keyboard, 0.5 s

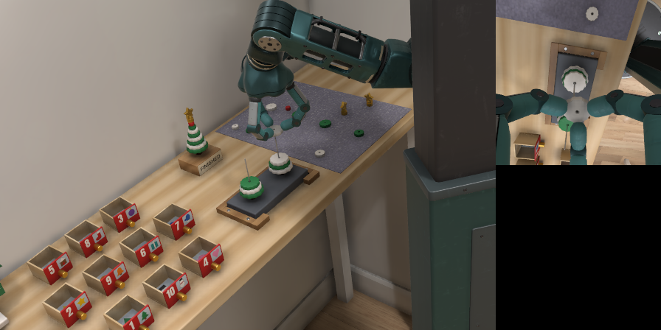R -56 618 1022, 1 100 1, 47 0 -88, 24, tips 0 -22 136, 17 10 136, -17 10 136. Base. Camera 1592, -10 55 83, 99 17 0

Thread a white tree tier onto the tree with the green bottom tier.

> a52 f1 s51 q4 x15
